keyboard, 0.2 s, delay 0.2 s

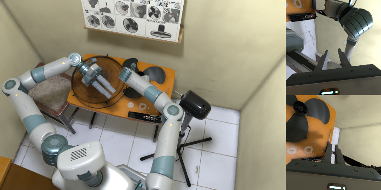R 24 1421 732, 57 82 10, 82 -55 -16, 12. L -209 1244 616, 72 34 -61, 55 -81 19, 40. Base. Camera 2259, -3 90 44, 100 3 0

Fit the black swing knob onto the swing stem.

R> a8 r47 s24 i6 e1 j5 L> d23 f34 w20 i1 q4 j12 x12
